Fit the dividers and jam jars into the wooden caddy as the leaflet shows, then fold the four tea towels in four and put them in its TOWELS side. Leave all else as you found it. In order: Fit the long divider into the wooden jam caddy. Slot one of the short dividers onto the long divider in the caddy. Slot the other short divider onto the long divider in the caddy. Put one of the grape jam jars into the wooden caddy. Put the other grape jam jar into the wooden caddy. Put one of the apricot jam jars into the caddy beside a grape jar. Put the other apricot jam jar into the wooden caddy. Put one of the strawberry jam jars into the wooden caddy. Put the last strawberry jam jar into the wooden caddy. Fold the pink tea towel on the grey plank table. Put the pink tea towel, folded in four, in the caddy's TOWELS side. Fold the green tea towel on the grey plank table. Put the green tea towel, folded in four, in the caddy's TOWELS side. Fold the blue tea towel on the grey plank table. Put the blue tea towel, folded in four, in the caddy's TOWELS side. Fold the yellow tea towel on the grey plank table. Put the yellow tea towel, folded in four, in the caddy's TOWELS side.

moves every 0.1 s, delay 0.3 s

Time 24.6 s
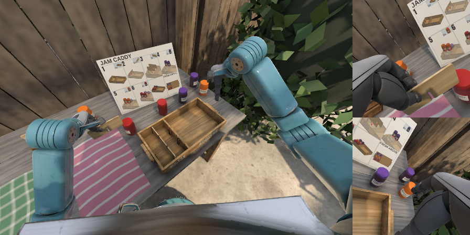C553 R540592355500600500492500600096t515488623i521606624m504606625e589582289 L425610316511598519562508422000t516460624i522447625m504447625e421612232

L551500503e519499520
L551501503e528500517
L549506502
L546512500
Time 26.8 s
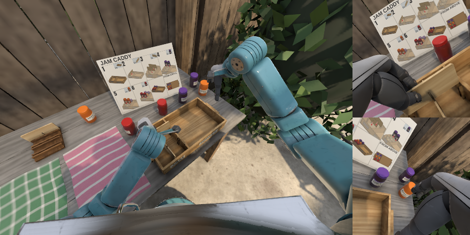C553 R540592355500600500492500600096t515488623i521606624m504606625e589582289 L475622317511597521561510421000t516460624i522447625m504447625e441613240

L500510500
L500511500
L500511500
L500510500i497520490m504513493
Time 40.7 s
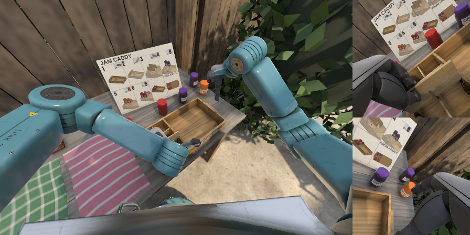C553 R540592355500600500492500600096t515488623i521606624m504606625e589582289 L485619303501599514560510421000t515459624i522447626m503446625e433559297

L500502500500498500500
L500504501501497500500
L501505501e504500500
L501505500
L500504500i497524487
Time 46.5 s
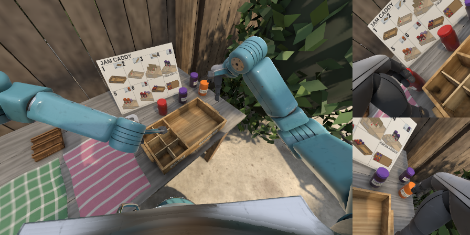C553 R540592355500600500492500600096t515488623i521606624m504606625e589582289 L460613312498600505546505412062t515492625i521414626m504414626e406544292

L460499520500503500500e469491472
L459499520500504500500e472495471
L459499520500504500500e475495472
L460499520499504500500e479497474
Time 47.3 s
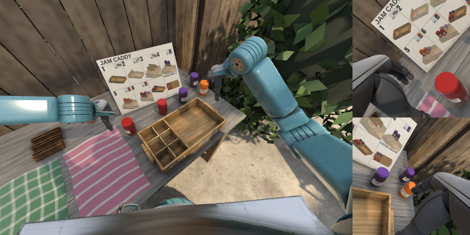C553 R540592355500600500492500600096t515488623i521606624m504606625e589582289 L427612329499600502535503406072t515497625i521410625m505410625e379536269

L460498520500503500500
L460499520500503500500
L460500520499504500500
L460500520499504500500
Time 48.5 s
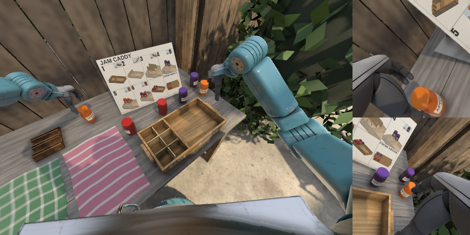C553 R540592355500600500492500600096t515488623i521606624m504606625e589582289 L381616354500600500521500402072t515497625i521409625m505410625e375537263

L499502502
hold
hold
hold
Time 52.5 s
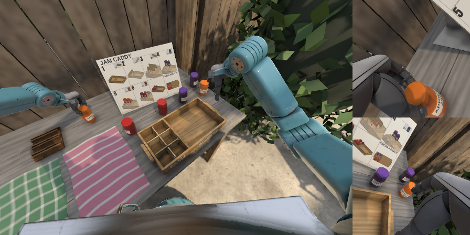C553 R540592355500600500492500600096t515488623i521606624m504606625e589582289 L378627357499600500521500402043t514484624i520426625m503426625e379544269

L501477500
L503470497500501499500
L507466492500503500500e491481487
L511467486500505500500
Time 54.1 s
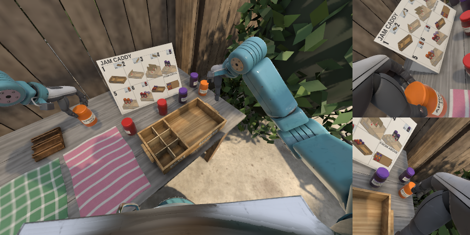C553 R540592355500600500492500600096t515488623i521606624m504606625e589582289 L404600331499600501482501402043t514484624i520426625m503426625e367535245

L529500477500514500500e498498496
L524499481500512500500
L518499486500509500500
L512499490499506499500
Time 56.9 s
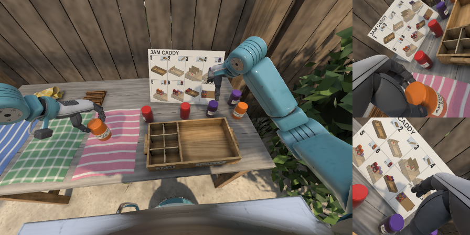C553 R540592355500600500492500600096t515488623i521606624m504606625e588582288 L424600315500600500449500414043t514484625i521426626m504427626e365535241

hold
hold
R501502501500498500500t500505501i500495501m500495500
R502505502500495500500t500510501i500490501m500489500
R505509504500492500500t500511501i500488501m500488500
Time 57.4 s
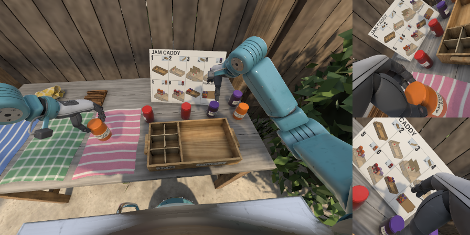C553 R540592355500600500492500600096t515488623i521606624m504606625e589582289 L424600315500600500449500414043t514484625i521426626m504427626e366535240

R506512505500489500500t500513500i500488500m500488500
R507515506500487500500t500512500i500489500m500488500
R507516507500486500500t500509501i500495501m500497500
R508517508500485500500t500502500i500499500m500499500
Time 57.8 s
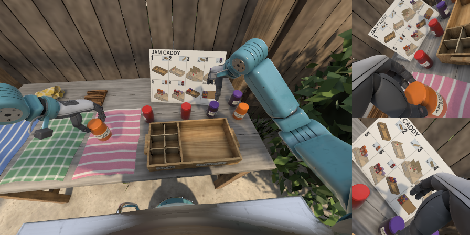C553 R541594356500600500486500599085t515497624i521596626m504597625e590582288 L424600315500600500449500414043t514484625i521426626m504427626e366535240

R508517507500484501500t500502500i500499500m500499500
R509517507500484501500t501515498i500491499m500493499
R508517507500485500500t500500499i500500499m500498500
R508518508500485500500t500504500i500497500m500497500
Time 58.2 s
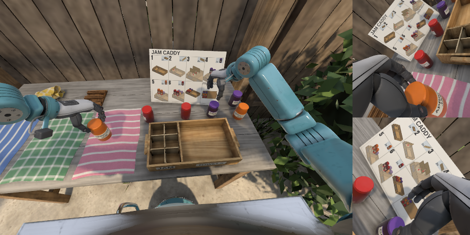C553 R544601358500600500466500594066t515508625i521587626m504589625e594582285 L424600315500600500449500414043t514484625i521426626m504427626e366535240

R508517507500484500500t499493500i500503500m500501500
R508517507501484500500
R508518507501485500500t500496500
R507521506500487500500
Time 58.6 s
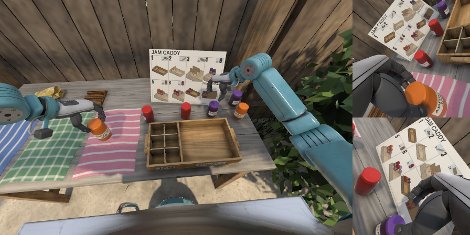C553 R547608362500600500446500584057t515512624i521584625m504585625e596582284 L424600315500600500449500414043t514484625i521426626m504427626e366535240

R505524505500490500500
R503526503500494500500
R501526501500497500500
R500521500
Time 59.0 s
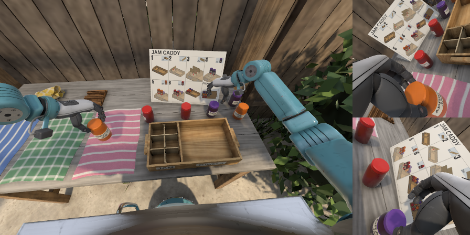C553 R550616364500600500429500571061t515509624i521585625m504586625e596582284 L424600315500600500449500414043t514484625i521426626m504427626e366535240

R500515500
R500508500
hold
hold
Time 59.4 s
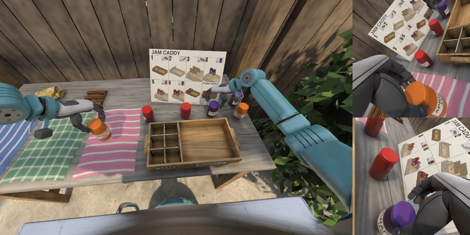C553 R551626365500600500425500566062t515508624i521585625m504586625e593584284 L424600315500600500449500414043t514484625i521426626m504427626e366535240

hold
Rt500506500i500495500m500495500
hold
Rt500506500i500495500
Rt500499500i500495500m500495500
Rt500499500i500495500
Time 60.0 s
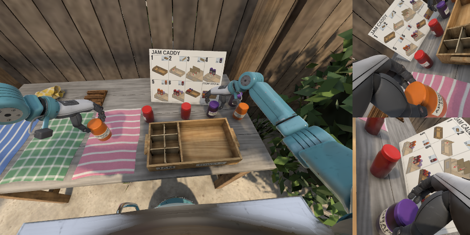C553 R551628365500600500425500566060t515509624i521584625m504585625e593584284 L424600315500600500449500414043t514484625i521426626m504427626e366535240

Ri500495500m500495500
Ri500495500m500496500
Ri500495500m500496500
Ri501500500m500496500
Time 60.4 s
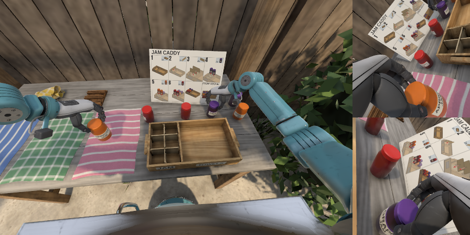C553 R551628365500600500425500566051t515512624i521577625m504578625e593584284 L424600315500600500449500414043t514484625i521426626m504427626e366535240

Ri500501500m500496500
Rt500502500i500499500m500501500
Rt501515499i499490498m500497499
Rt501527496i499482496m500493498
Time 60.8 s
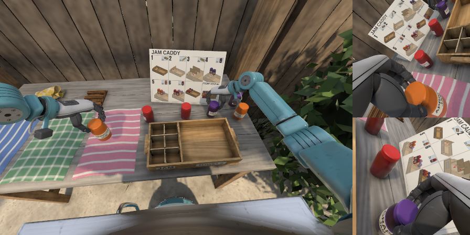C553 R551628365500600500425500566048t515511624i521574626m504574625e593584284 L424600315500600500449500414043t514484625i521426626m504427626e366535240

Rt502535491i499477493m500488496
hold
Rt503535491i499476493m501487496
hold
hold
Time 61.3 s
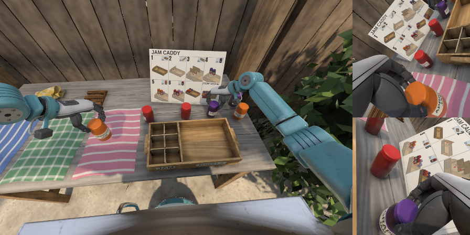C553 R551628365500600500425500566044t515514624i521573625m504573625e593584284 L424600315500600500449500414043t514484625i521426626m504427626e366535240

Rt502532492i499478494m500488497
R500499499t501525495i499483496m500491498
R500494499
R500486500t502525495
R500476500t502526494i499481495m500490497
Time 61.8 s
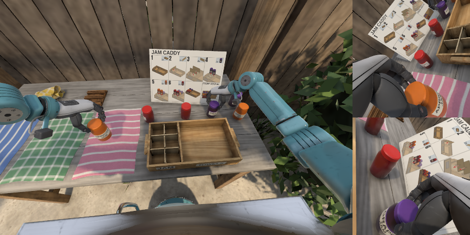C553 R551628365500600500425500566043t515514624i521573625m504573625e593584284 L424600315500600500449500414043t514484625i521426626m504427626e366535240

R499468499t502530493i499479494m500489496
R496464495t503533491i499477493m501488496
R492462490t503535491i499476493m501487496
R487466484
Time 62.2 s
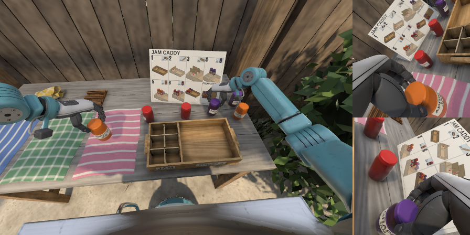C553 R551622365500600500425500566044t515514624i521573625m504573625e594583284 L424600315500600500449500414043t514484625i521426626m504427626e366535240

R482469480
R476476477
R472483477
R467491478
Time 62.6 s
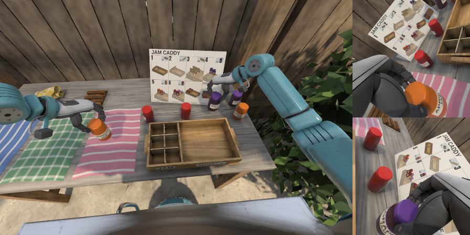C553 R547607360500600500425500566043t515514624i521572625m504572625e597580285 L424600315500600500449500414043t514484625i521426626m504427626e366535240

R464495480
R462498480
R461499480 Lt504464489i499524492m502513496
R461499480
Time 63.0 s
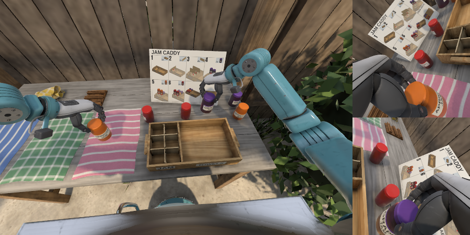C553 R535601351500600500425500566043t515514624i521572625m504572625e596581285 L424600315500600500449500414043t514484625i521426626m504427626e366535240

R462499480
R462499480
R462499480
R462501481
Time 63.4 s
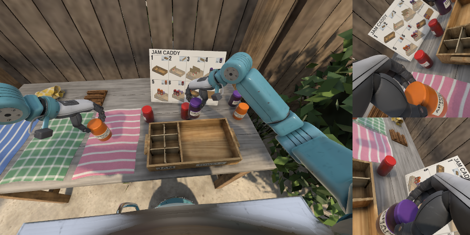C553 R519601343500600500425500566043t515514624i521572625m504572625e589584287 L424600315500600500449500414043t514485624i522426625m505427626e366535240

R465505482
R471510486
R478513490
R485513494
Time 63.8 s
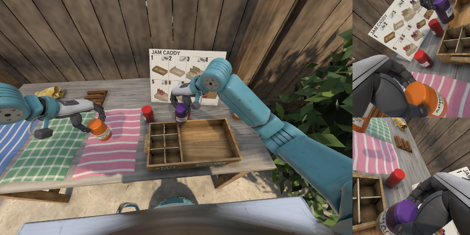C553 R503602335500600500425500566043t515514624i521572625m504572625e579587289 L424600315500600500449500414043t514485624i522426625m505427626e366535240

R490510496
R496505498
hold
hold
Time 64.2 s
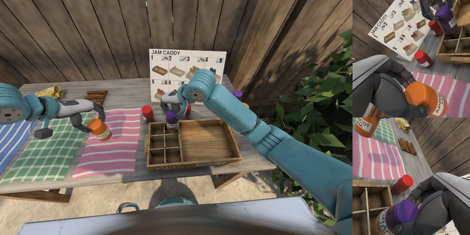C553 R494607331500600500425500566043t515514624i521572625m504572625e572590288 L424600315500600500449500414043t514485624i522426625m505427626e366535240

R498501499
R497504499 Lt505464489i498524493
R498506499
R500507499
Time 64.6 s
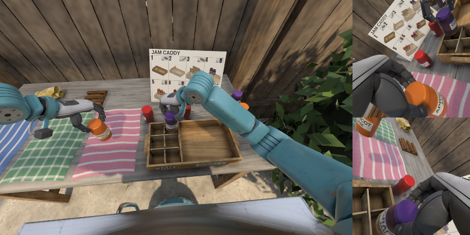C553 R494608331500600500425500566043t515514624i521572625m504572625e572590287 L424600315500600500449500414043t514485624i522426625m505427626e366535240

R500509499
R500511500
R500513500
R501515500
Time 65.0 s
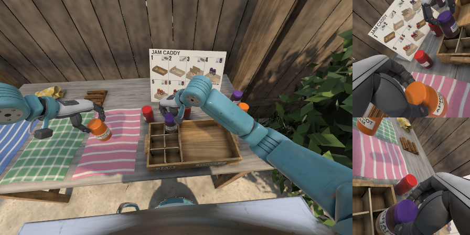C553 R493611331500600500425500566043t515514624i521572625m504572625e571591287 L424600315500600500449500414043t516485624i520426625m505427626e366535240

R500517500
R500517500
R500515499
R501513499
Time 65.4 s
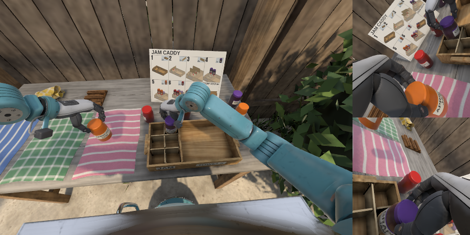C553 R493618331500600500425500566043t515514624i521572625m504572625e572593284 L424600315500600500449500414043t516485624i520426625m505427626e366535240

R501510500
R500508500
R500505500
R500502500 Lt502464490m500512497
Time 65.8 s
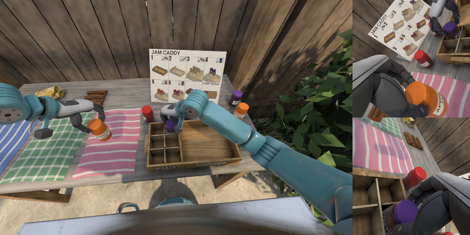C553 R493624331500600500425500566043t515514624i521572625m504572625e573596282 L424600315500600500449500414043t516485624i520426625m505427626e366535240

R500500500
hold
hold
R500501500t501519497i500488497m500494498
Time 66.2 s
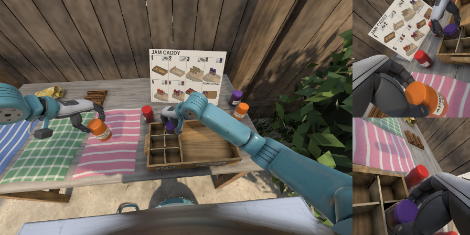C553 R493626331500600500425500566043t515514624i521572625m504572625e573596281 L424600315500600500449500414043t516485624i520426625m505427626e366535240

Rt501500500i500499500m500499500
Rt500499500i500501500m500501500
Rt500499500i500501500m500501500
Rt500499500i500502500m500502500
R501500499t500498500i500502500m500503500
Rt500494500i500510500m500510500
Rt500496500i500512500m500510500
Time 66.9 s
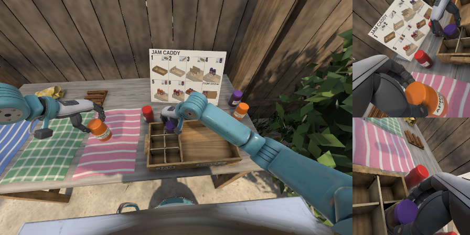C553 R493626331500600500425500566048t515512624i521574625m504574625e573596281 L424600315500600500449500414043t515485624i520426625m505427626e366535240

Rt500498500i500509500m500507500
Rt500501500i500502500
hold
hold
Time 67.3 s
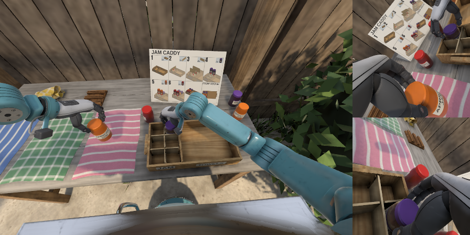C553 R493626331500600500425500566062t515507625i521585626m504584625e573596281 L424600315500600500449500414043t515485624i520426625m505427626e366535240

R500493500t500501500
R500486500
R502478501
R506474503
R518475507500502500500 Lt501464490i500524493m500513496
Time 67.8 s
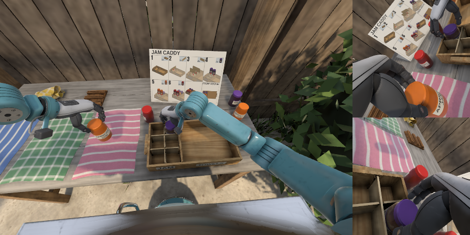C553 R493624331500600500425500566061t515509624i521585626m504585625e573596281 L424600315500600500449500414043t515485624i520426625m505427626e366535240

R530482512500504500500
R538487516500505500500
R541491518500506499500
R542494519500506499500
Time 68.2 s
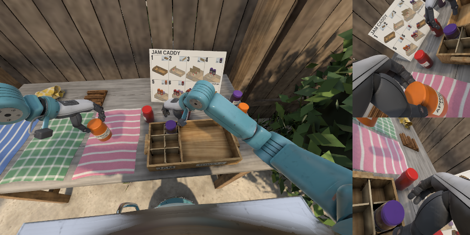C553 R498615333500600500426500568061t515509624i521585626m504585625e575593284 L424600315500600500449500414043t514485624i521426625m504427626e366535240

R542497520500507500500
R542499521500507500500
R542500521500507500500
R542500522500507500500 Lt505464490
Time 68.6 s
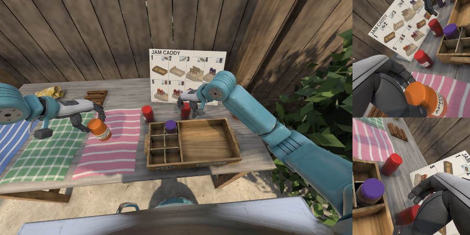C553 R515611340500600500432500574061t515509624i521585626m504585625e585590283 L424600315500600500449500414043t513485624i521426625m504427626e366535240

R542500522500508500500
R541500522500508500500
R541500522500508500500
R542500522500507500500
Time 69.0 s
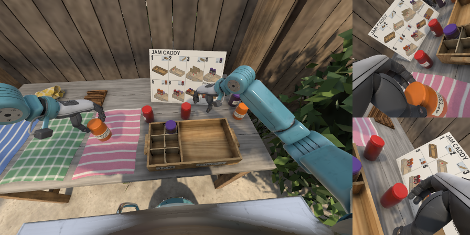C553 R532611349500600500440500580061t515509624i521585626m504585625e594587281 L424600315500600500449500414043t513485624i521426625m504427626e366535240

R542500522500507499500
R542500522500507499500
R542500522500508500500
R541500521500508500500
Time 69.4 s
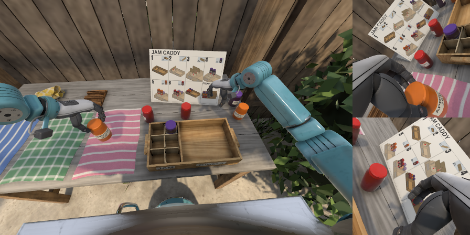C553 R550611358500600500449500586061t515509624i521585626m504585625e600583280 L424600315500600500449500414043t514485624i521426625m504427626e366535240

R541500522501507500500
R540500524501507500500
R538502526500507500500
R534504529500507499500
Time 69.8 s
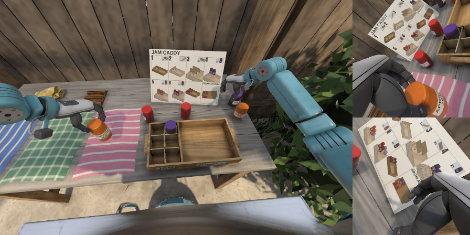C553 R567611367500600499459501591061t515509624i521585626m504585625e602580281 L424600315500600500449500414043t514485624i521426625m504427626e366535240

R530507532500507499500
R524514529501505499500
R519521523501504499500
R511527513
